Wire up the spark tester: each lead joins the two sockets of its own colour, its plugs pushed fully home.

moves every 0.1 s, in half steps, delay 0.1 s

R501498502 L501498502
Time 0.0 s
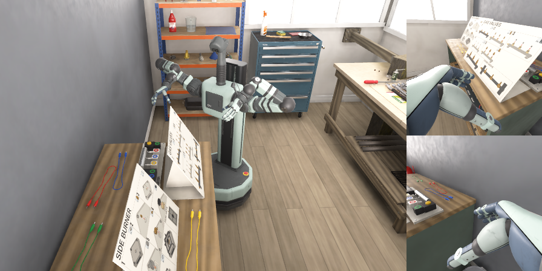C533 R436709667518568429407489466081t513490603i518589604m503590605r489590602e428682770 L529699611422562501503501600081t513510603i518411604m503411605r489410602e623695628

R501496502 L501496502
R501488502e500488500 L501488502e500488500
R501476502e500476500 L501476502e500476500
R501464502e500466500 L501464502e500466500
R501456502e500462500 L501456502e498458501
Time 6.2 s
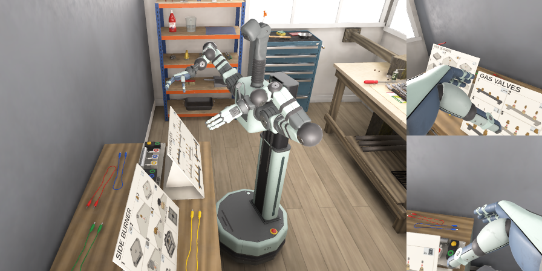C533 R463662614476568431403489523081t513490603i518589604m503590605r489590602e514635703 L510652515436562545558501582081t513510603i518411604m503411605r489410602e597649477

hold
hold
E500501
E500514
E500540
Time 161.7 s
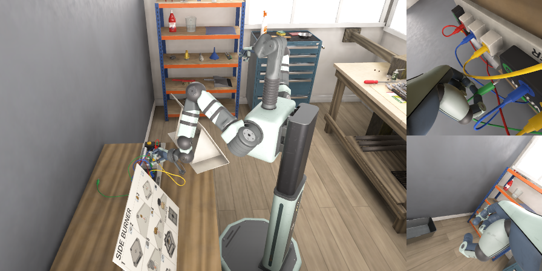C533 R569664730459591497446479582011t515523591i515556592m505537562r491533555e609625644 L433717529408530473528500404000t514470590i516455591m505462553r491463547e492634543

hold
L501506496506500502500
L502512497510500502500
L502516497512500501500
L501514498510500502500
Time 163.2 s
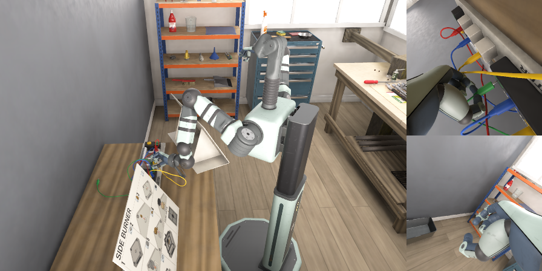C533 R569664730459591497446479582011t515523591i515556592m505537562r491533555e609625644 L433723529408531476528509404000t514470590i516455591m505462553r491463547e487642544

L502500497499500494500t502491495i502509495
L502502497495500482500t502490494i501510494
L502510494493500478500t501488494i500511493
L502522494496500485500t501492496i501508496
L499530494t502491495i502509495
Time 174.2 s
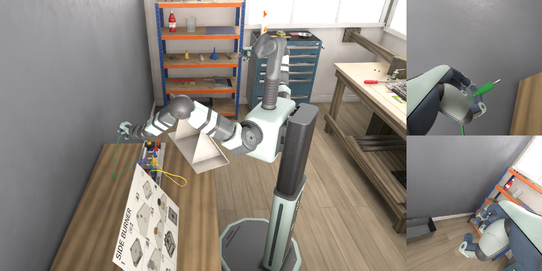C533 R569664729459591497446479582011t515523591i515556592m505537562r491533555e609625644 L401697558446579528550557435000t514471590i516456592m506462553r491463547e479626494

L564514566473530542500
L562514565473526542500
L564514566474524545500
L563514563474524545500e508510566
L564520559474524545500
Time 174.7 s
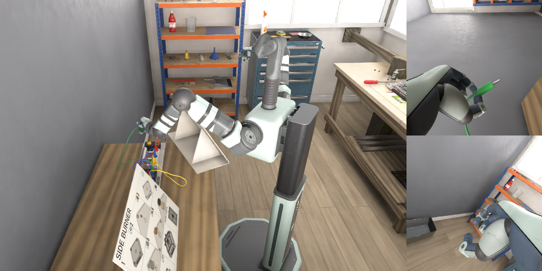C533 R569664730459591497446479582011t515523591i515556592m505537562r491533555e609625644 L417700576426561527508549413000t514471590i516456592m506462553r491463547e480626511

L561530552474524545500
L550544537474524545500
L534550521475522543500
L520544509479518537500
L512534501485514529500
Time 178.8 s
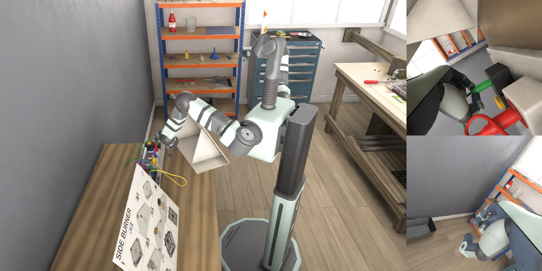C533 R568664730459591497446479582011t515523591i515556592m505537562r491533555e609625644 L431726590415541533465503406000t514466588i516458592m506462553r491463547e481641535

Lt502492496i502509493r500501501
Lt501501500i500499497m500502503r500501504
Lt500511501i499487500m500501507r500501506
Lt500514503i498484500m500501509r500502507
Lt499514502i498485500r500502505
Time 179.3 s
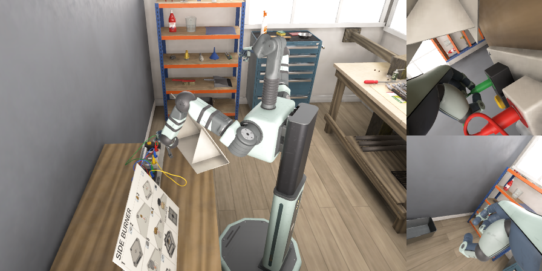C533 R568664730459591497446479582011t515523591i515556592m505537562r491533555e609625644 L432726590415541533465503406000t514469589i516454591m506464556r491465550e481641535

L502498497502500501500t500507500i499493500
Lt500502499
hold
hold
L505498496
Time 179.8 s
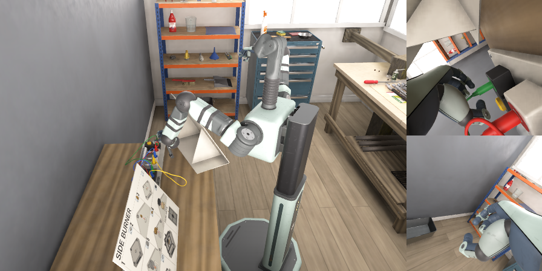C533 R569664730459591497446479582011t515523591i515556592m505537562r491533555e609625644 L433726590415540533465503406016t514480590i514440591m506464562r491467555e481641535

R491490496500496497500 L511496495500498493500
R470476498499490494500 L516490491498494479500
R444462493497486491500 L520478489495488465500
R422454482496482488500 L523464492492482455500
R410454469496478485500 L519446494492482448500
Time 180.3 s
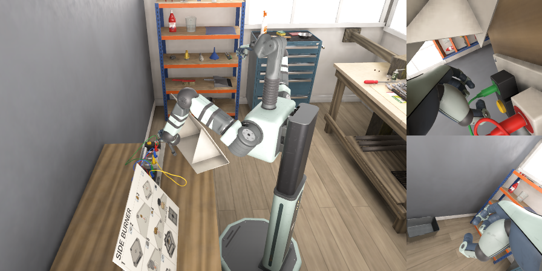C533 R562659729463593493440482578011t515523591i515556592m505537562r491533555e607629647 L436724589420553528470506405015t514480590i514440591m506464562r491467555e484634533

R408462458496476485500 L512426494492480445500e544424462
R406468446496476485500 L505414496492478445500
R407476438496476485500 L499410502492478448500
R409484432496476485500 L494412508497472452500
R412492431496476485500 L492416511501462460500
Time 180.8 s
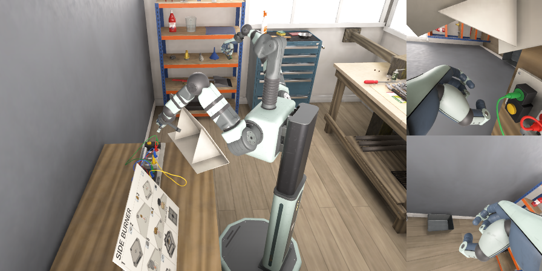C533 R537650718480596483423495564011t515523591i515556592m505537562r491533555e592632649 L439706588451587510493508401016t514480590i514440591m506464562r491467555e495615524

R414496428496476485500 L491416516504456463500
R419500424496478485500 L490416518502454465500
R424506420496478485500 L495418518502454465500
R426510414496476485500 L501418520505454465500
R430516412496476485500 L510422521505454465500
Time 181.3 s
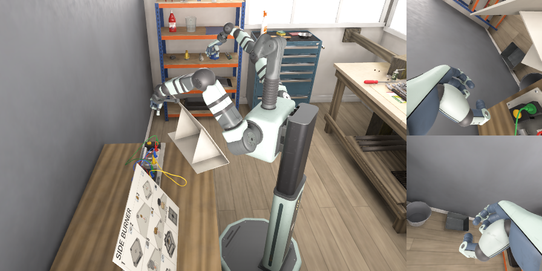C533 R515650699499597476411510545011t515523591i515556592m505537562r491533555e577629644 L437683593483598499535505406016t514480590i514440591m506464562r491467555e501610522

R432520412496476485500e449504479 L522426520504454466500
R440526412496476485500e453504477 L540436516504454466500
R448534410496478485500e459498474 L556446510504454466500
R457532414498480486500 L568458504502454465500
R472528429498484489500 L574468495502454465500
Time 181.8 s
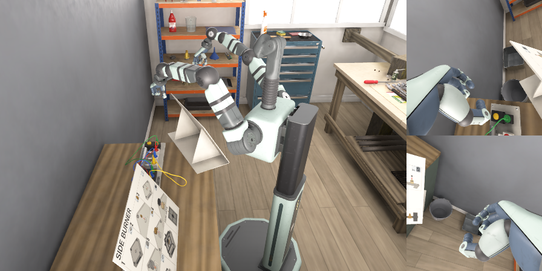C533 R497657676519595474406525524011t515523591i515556592m505537562r491533555e565628637 L446665598515599503571491430016t514480590i514440591m506464562r491467555e505608522

R484520453497488493500 L578478493504454466500
R495508479 L579486492504454466500
L580494490502454465500
R504500498 L580504490502456465500
L568514489505460469500
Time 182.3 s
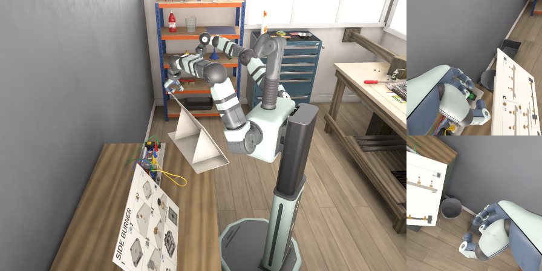C533 R493661666526593475406531515011t515523591i515556592m505537562r491533555e562626634 L468659598542589519588467465016t514480590i514440591m506464562r491467555e511603516

L546524490503466475500
L523524492501480484500
L508512496500492493500
hold
hold
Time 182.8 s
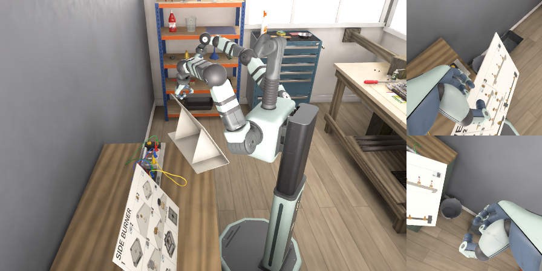C533 R493661666526593475406531515011t515523591i515556592m505537562r491533555e562626634 L479664597551579533586450486016t514480590i514440591m506464562r491467555e510602511

hold
hold
L501500496
R502500497
R505502496
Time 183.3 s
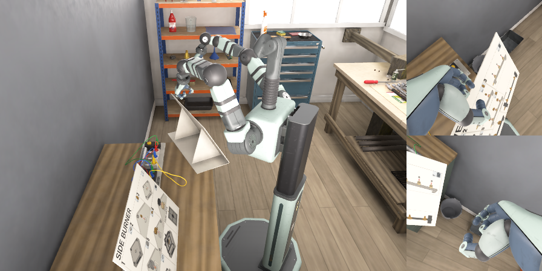C533 R493661666526593475406531515011t515523591i515556592m505537562r491533555e562626634 L479664597551579532586450486016t514480590i514440591m506464562r491467555e510602511

hold
hold
hold
B500500501
B498498507
B496493519
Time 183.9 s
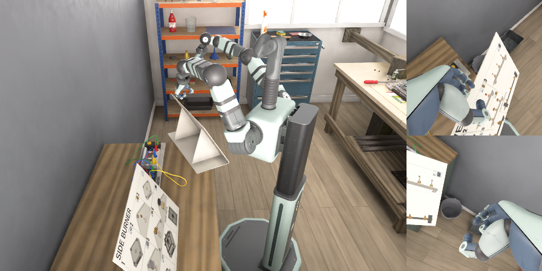C533 R494661666526593475406531515011t515523591i515556592m505537562r491533555e562626634 L479664597551579532586450486016t514480590i514440591m506464562r491467555e510602511

B493488533
B490484546
L504498498 B488481557
B487478564
B486476569
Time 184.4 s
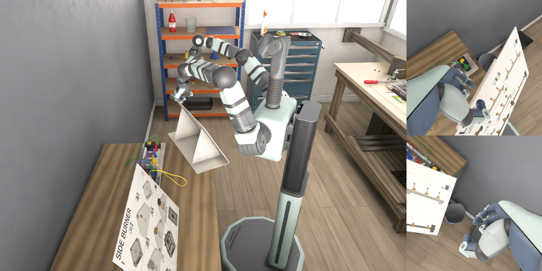C533 R483661656530593478405531502011t515523591i515556592m505537562r491533555e556626633 L478664585546579539587450498016t514480590i514440591m506464562r491467555e521602504

B485475574
B485475574
B486476571
R503498498 B487478564
B488480557
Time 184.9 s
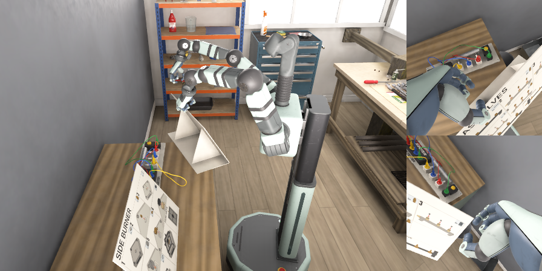C533 R467661632534593487408531476011t515523591i515556592m505537562r491533555e543626630 L481664562534579550584450522016t514480590i514440591m506464562r491467555e544602496

B490484547
B493488535
B496493522
hold
hold
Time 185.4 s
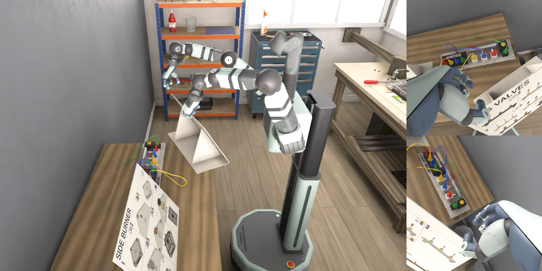C533 R461661617536593493413531462011t515523591i515556592m505537562r491533555e536626627 L486664550526579555579450535016t514480590i514440591m506464562r491467555e558602495

hold
hold
hold
hold
hold
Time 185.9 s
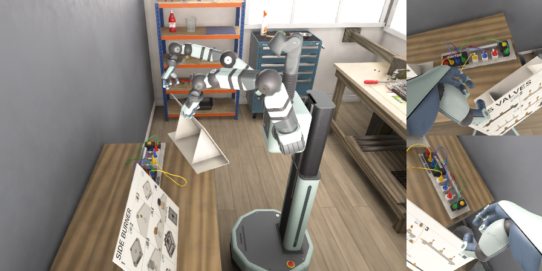C533 R460661616536593493413531462011t515523591i515556592m505537562r491533555e536626626 L486664550526579555579450535016t514480590i514440591m506464562r491467555e558602495

hold
hold
Lt500502504i500497505m499500504r500500502
Lt500511511i500487512m499497519r500502513
Lt501522513i501477512m498479536r499491534
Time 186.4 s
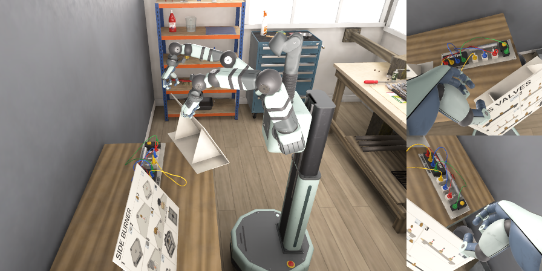C533 R460661617536593493413531462011t515523591i515556592m505537562r491533555e536626626 L486664550526579555579450535016t514481591i514440593m505464563r491467556e558602495

Lt499526509i503476507m498451537r498459544
Li504486502m499450522r498447532
Lt498510499i503494499m500470505r499454512
Lm500487499r500479500
Lr500490498
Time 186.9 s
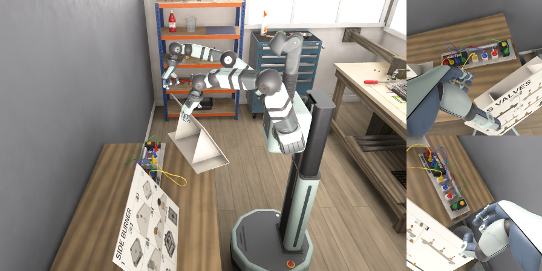C533 R460661617536593493413531462011t515523591i515556592m505537562r491533555e536626626 L486664550526579555579450535081t513509604i517412605m503415606r489420604e558602495

Lr500496499
Rt500499502i499502503m500500502
Rt500492509i499511511m499502516r500499508
Rt500479513i501523513m498516533r499506530
Rt499471510i502527508m498543539r498528544
